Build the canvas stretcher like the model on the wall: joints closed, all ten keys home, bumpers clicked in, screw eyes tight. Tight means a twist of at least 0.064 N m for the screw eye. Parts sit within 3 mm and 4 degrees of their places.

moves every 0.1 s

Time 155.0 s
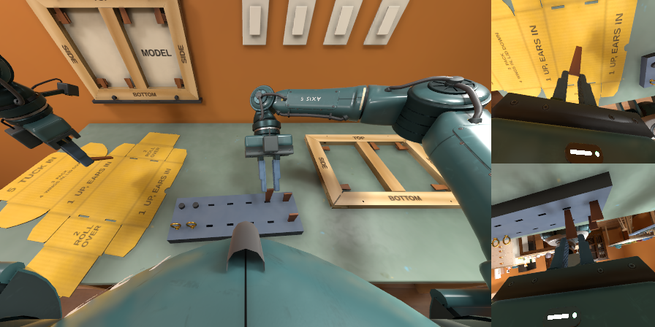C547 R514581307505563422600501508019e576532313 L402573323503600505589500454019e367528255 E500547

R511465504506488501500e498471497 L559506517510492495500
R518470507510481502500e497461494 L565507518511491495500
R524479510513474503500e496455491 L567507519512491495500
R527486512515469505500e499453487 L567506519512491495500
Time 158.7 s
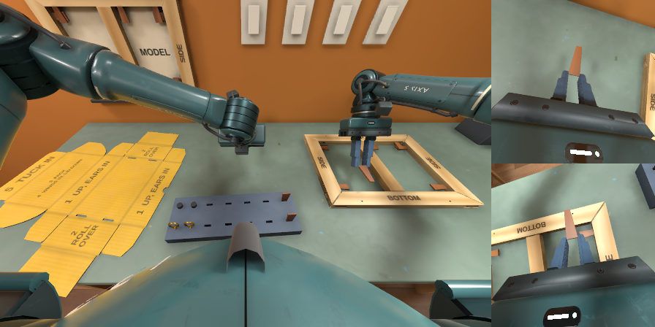C547 R580586329500578437400500500019e608527295 L496581351500578563600499500019e427512310 E500547

B501484500
B502479500
B502475500
B503471501
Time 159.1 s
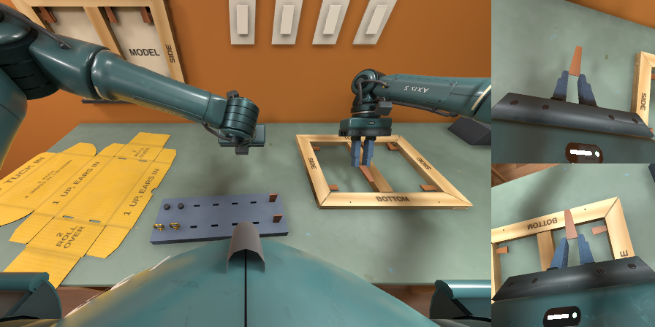C547 R580586329500578437400500500019e607527295 L496582351500578563600500500019e426512310 E500547

B503469501
B503466501
B503464500
B503462500
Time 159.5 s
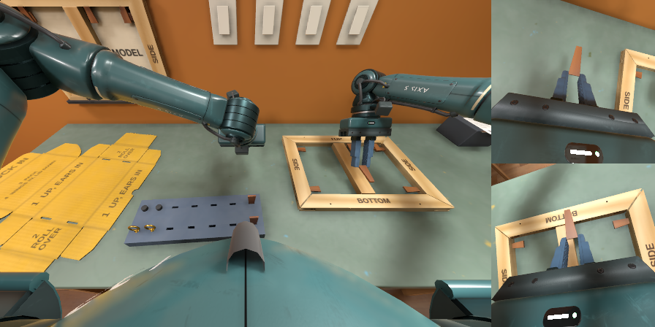C547 R580586329500578437400500500019e606527295 L496582351500578563600500500019e425512310 E500547

B503461500
B504461501
B504462501
B503463500
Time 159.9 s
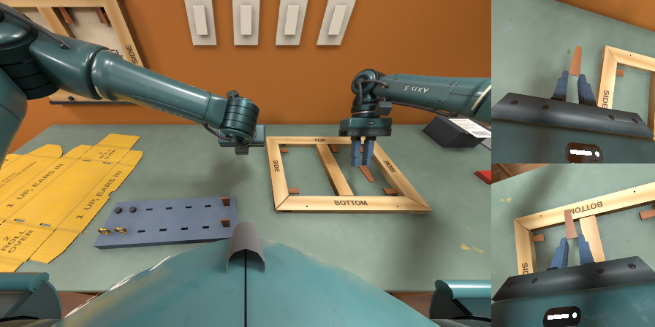C547 R580586329500578437400500500019e606527295 L496582351500578563600500500019e425512310 E500547

B503464500
B503466500
B503469501
B502473500
